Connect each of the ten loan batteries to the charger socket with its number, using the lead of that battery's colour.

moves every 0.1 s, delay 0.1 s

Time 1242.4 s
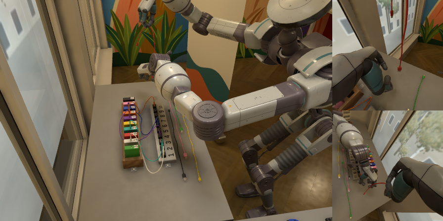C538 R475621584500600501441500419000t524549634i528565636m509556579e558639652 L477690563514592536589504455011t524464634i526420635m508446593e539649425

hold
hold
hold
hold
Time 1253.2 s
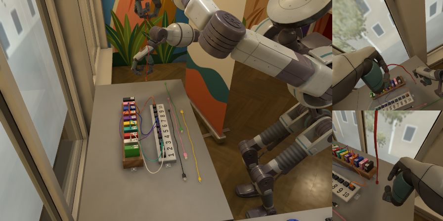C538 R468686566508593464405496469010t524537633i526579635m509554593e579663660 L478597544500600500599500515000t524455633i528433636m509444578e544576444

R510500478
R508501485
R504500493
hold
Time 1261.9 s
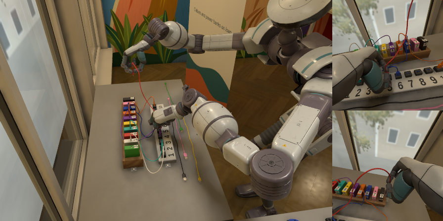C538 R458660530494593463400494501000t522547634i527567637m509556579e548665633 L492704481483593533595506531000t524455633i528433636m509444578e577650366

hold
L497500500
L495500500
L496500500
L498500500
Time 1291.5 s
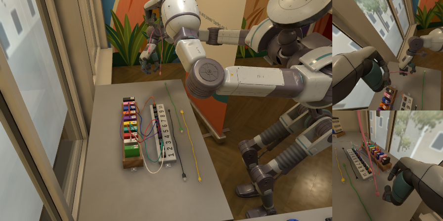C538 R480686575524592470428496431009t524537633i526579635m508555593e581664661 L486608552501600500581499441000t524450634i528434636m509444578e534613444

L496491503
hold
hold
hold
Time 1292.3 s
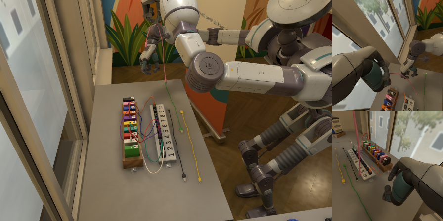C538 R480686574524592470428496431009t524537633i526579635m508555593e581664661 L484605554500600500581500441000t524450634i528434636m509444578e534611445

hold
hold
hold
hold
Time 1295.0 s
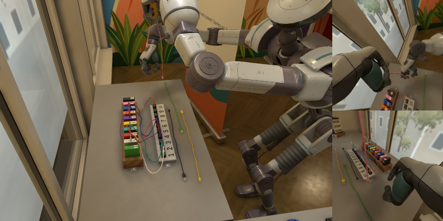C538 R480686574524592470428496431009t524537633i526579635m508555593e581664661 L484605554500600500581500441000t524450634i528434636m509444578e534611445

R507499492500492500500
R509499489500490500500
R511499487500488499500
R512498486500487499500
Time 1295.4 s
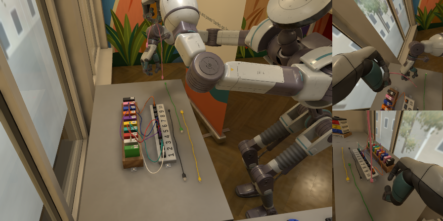C538 R483686571527592473436496423009t524537633i526579635m508555593e578666658 L484605554500600500581500441000t524450634i528434636m509444578e534611445

R513498486500488499500
R516498487500491499500
R519499489500494499500
R518499492 L501500500
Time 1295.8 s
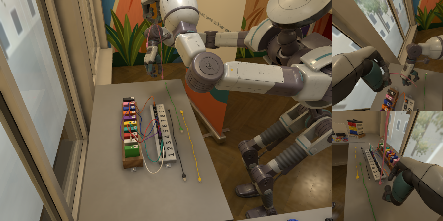C538 R490685566532592478449497414009t524537633i526579635m508555593e576667657 L484605554500600500581500441000t524450634i528434636m509444578e534611445

R514500494
R507500497
R502500499
hold
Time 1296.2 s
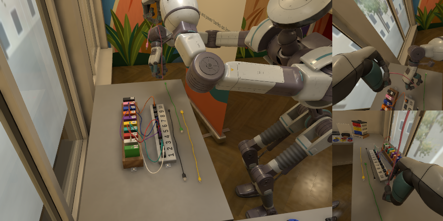C538 R495685564533592478450497413009t524537633i526579635m508555593e577667658 L484605554500600500581500441000t524450634i528434636m509444578e534611445

hold
hold
hold
Rt500504500i501496500
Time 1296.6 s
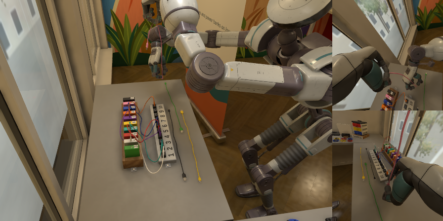C538 R495685564533592478450497413009t524537633i526579635m508555593e577667658 L484605554500600500581500441000t524450634i528434636m509444578e534611445

Ri501495500
Rt500504500
Rt500503500i500495500
Rt500503500i500495501
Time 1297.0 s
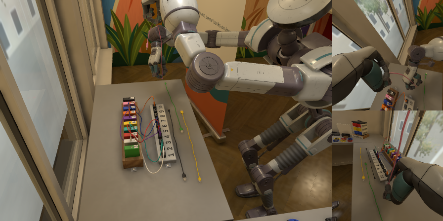C538 R495685564533592478450497413003t525541634i527574635m508555593e577667658 L484605554500600500581500441000t524450634i528434636m509444578e534611445

Ri500495500
Rt500504500i501495500
Rt500504500i501494500
Rt500504500
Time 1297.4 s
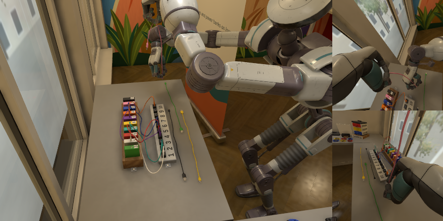C538 R495685564533592478450497413000t524545634i528568636m508555593e577667658 L484605554500600500581500441000t524450634i528434636m509444578e534611445

Rt500501499i500499499
Rt501511494i502490494m500500497
Rt503520488i504481487m500499496
Rt503525485i505477484
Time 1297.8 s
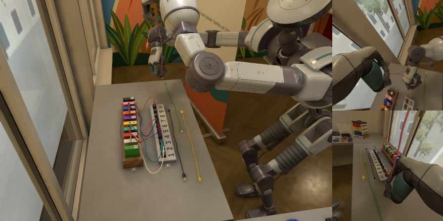C538 R495685564533592478450497413000t525546633i528567636m508555591e577667658 L484605554500600500581500441000t524450634i528434636m509444578e534611445

Rm500500496
Rm500500496
Rm500500496
Ri505476483m500500496
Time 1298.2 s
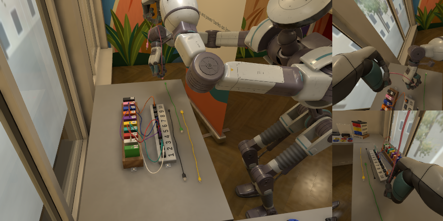C538 R495685564533592478450497413000t524546634i528567636m508554586e577667658 L484605554500600500581500441000t524450634i528434636m509444578e534611445

hold
Rm500500496
R498492506501502501500 L501505494503497499500e500504491
R496481515502505501500t504525484m500500496 L502513487506492497500
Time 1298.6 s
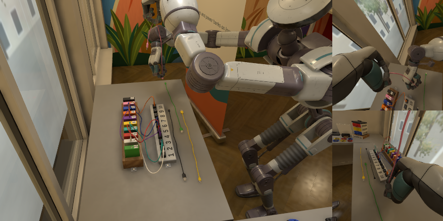C538 R494684565532592478449497414000t524546634i528566636m508554582e578666658 L484606553501600501582500443000t524450634i528434636m509444578e534612444

R495470522503508502500 L502520479509488496500
R494465524504510502500e509475514 L503522476511487496500
R494462524504510502500m500502499e507474512 L503523475511486496500
R493461523504510502500 L504524476511486496500
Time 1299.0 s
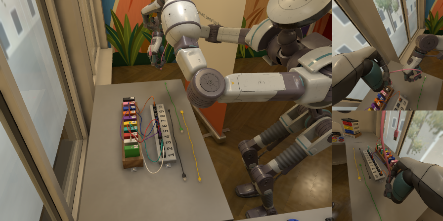C538 R491670574527594479438500421000t524546634i528566636m508555579e581657663 L486615544504599517591503459000t524450634i528434636m509444578e535624431

R493461522505511503500 L503524477511486496500
R494460520505512503500 L503525479511486495500
R494457516505512503500 L503524483512487496500
R495457513505512503500 L502524488513488497500
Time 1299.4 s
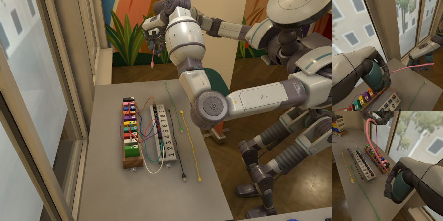C538 R488653583519596481426502433000t524546634i528566636m508556579e581649666 L487625537505594534598503479000t524450634i528434636m509444578e539639420

R495457510506512503500 L501524494514489497500
R495456507506512503500 L500525501514490497500e511537488
R495455503505512503500 L499525507515491498500
R496454500505512503500 L498525512516492499500
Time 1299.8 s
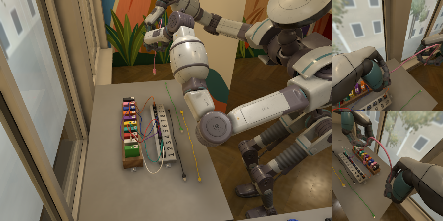C538 R486634586512598486415503448000t524546634i528566636m508556579e576643664 L487634537501584554600502495000t524450634i528434636m509444578e543656415

R497454496506513503500 L498524518517493499500
R497455493506513503500 L497523522517494500500
R498456489506512503500e472479483 L497523524517494501500
R499456486505512503500 L496524524518494501500
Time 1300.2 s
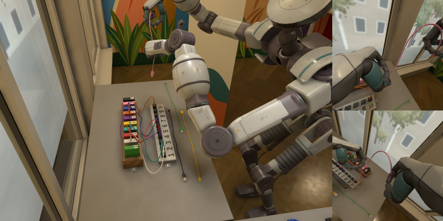C538 R484615584506599492406502465000t524546634i528566636m508556579e564636657 L486644546495569573600502505000t524450634i528434636m509444578e549674419

R499457484505511503500e473472481 L497523525518495501500
R499461482505511502500e480464484 L497523525517495501500e520546520
R500466484505510502500e487462489 L497521522515495501500e520540519
R501471486504508502500e492467491 L499516518513495501500e519534518
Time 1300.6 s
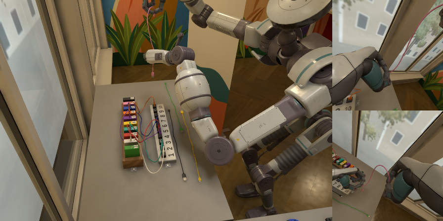C538 R483598577502600498402501481000t524546634i528566636m508556579e555622650 L484652557489549586599501512000t524450634i528434636m509444578e556693427

R501483491502504502500e496480495 L500512512509497500500
Re499492498
hold
R499501501
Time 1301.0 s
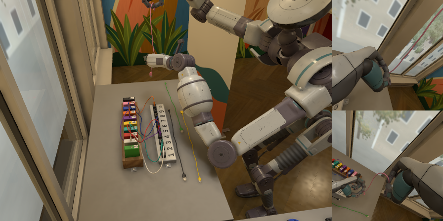C538 R484594575500600500401500484000t524546634i528566636m508556579e554617649 L484654560487542590599500515000t524450634i528434636m509444578e560699430

hold
hold
hold
Lt501493495i501506495m500501502
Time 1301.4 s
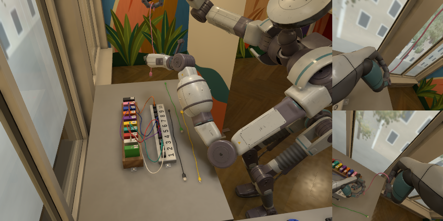C538 R483594575500600500401500484000t524546634i528566636m508556579e554617649 L484654560487542590599500515000t524450634i528434636m509444578e560699430

Lt501503498i500496498m500502508
Lt500511499i498488499m500501509
Lt500513500i498486500m500502508
Lm500502505
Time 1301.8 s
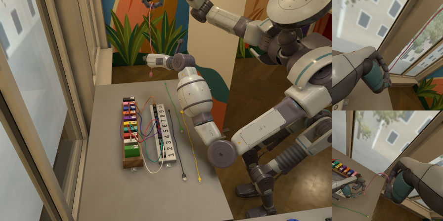C538 R483594575500600500401500484000t524546634i528566636m508556579e554617649 L484655560487542590599500515003t524459633i527424635m509446587e560699430

Lm500500506
hold
hold
hold
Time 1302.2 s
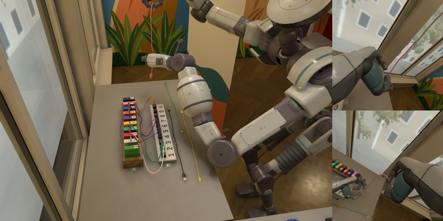C538 R483594575500600500401500484000t524546634i528566636m508556579e554617649 L484654560487542590599500515010t524463633i526420635m509446593e560699430

L500500499i500501500
L501495488
L503489474499500500500
L503493467494501500500
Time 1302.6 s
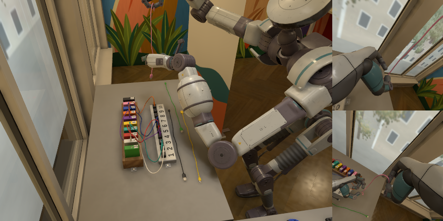C538 R483594575500600500401500484000t524546634i528566636m508556579e554617649 L484652555487542590599500515010t524464633i526420635m509446593e560698427

L501504468488502500500e496478467
L498516479484503500500e492474473
L496525491481504500500
L495529498480505499500
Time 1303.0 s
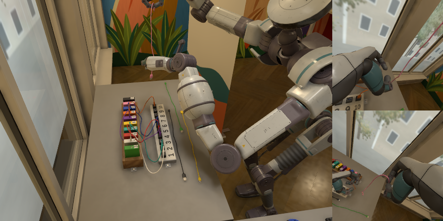C538 R484594575500600500401500484000t524546634i528566636m508556579e554617649 L484659545490560579599503511010t524464633i526421635m509446593e558689416

L494528498480504499500
L495528497481504500500
L496528498481504500500
L495529498481504500500e488480504
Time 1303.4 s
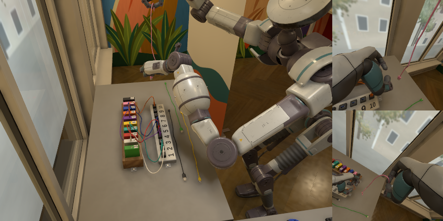C538 R483594575500600500401500484000t524546634i528566636m508556579e554617649 L482672544494580560600504504010t524464633i526421635m509446593e553681416

L495527499482504500500e488480505
L496523499485503500500
L497518499488502500500
L499510500493501500500
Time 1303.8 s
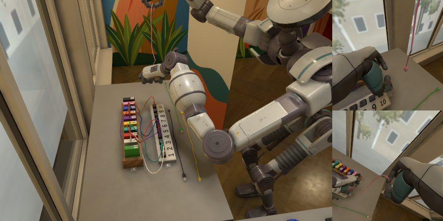C538 R483594575500600500401500484000t524546634i528566636m508556579e554617649 L480683542497591541600505498010t524464633i526421635m509446593e549675418

hold
L500500500499500500500
hold
hold
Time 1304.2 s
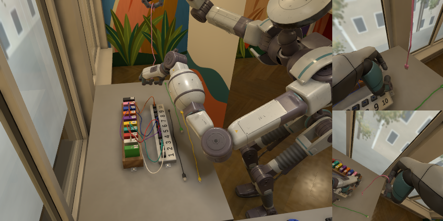C538 R483594575500600500401500484000t524546634i528566636m508556579e554617649 L480683542497593538600505497010t524464633i526421635m509446593e549674419

R498500500500497500500e503497503 L498500503500505500500
R496500500500492500500e507493505 L495500507500510500500e499497499
R494499499500488500500e505494504 L493500509500515500500e497494500
R492500499500486500500e500500500 L492500509500518499500
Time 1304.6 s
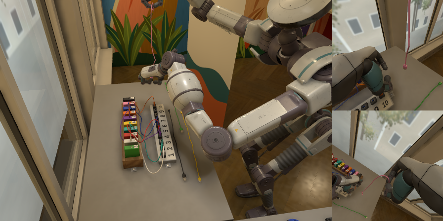C538 R482594575500600500403500474000t524546634i528566636m508556579e556615650 L479684545502593537599504484010t524464633i526421635m509446593e548673419

R491500499499486500500e498504499 L490498507501519499500
R492501498499486500500e497504498 L490500506501518500500
R494500498500488500500e496503498 L491500504501515500500
R496499498500491500500e497501498 L494499502501512500500
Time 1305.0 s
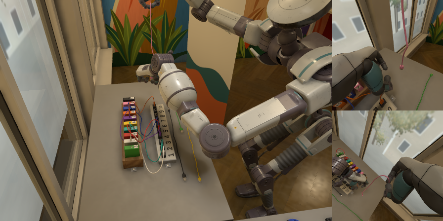C538 R479594574500600500410500456000t524546634i528566636m508556579e555616649 L475684547512593536592504460010t524464633i526421635m509446593e546670420

R498499499 L496499500500507500500
hold
hold
L501500501501500500500
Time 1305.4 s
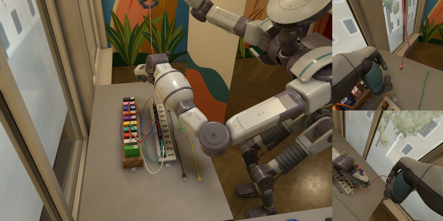C538 R478594574500600500412500452000t524546634i528566636m508556579e554616649 L475683547514593535589504454010t524464633i526421635m509446593e546669421

hold
L500500500
hold
hold
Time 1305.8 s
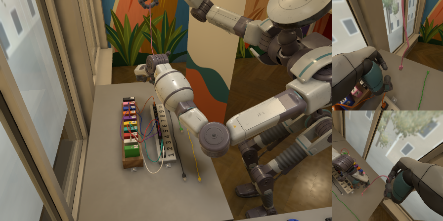C538 R478594574500600500412500452000t524546634i528566636m508556579e554616649 L475683548514592536589504454010t524464633i526421635m509446593e546669420

R500500500500499500500
hold
hold
hold
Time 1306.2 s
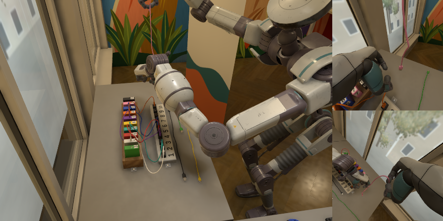C538 R478594574500600500413500451000t524546634i528566636m508556579e554616649 L475683548514592536589504454010t524464633i526421635m509446593e546669420

hold
hold
hold
L500500511498500501500
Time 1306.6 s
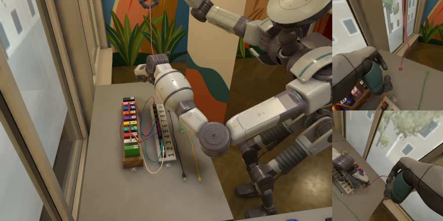C538 R478594574500600500413500451000t524546634i528566636m508556579e554616649 L475683548514592536589504454010t524464633i526421635m509446593e546669420

L501501523497500502500
L505501530497500502500
L508502528498500502500
L510500521
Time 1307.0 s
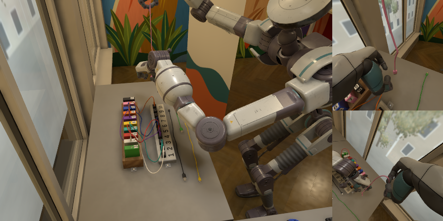C538 R478594574500600500413500451000t524546634i528566636m508556579e554616649 L476684558512594532589504454010t524464633i526421635m509446593e543668429

L509500514
L505500506
L502501502
hold
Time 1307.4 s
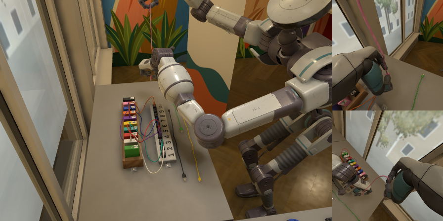C538 R478594574500600500413500451000t524546634i528566636m508556579e554616649 L479684562512594532589505454010t524464633i526421635m509446593e543669431

hold
L500500501
L500501502t500496500i500504500
hold
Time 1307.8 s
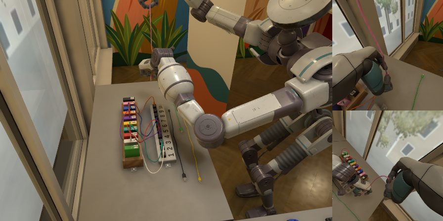C538 R478594574500600500413500451000t524546634i528566636m508556579e554616649 L479684562512594532589505454009t524463633i526421635m509446593e543669432

Lt500496500i500505500
Lt500497500i500505500
hold
Lt500497500i500505500
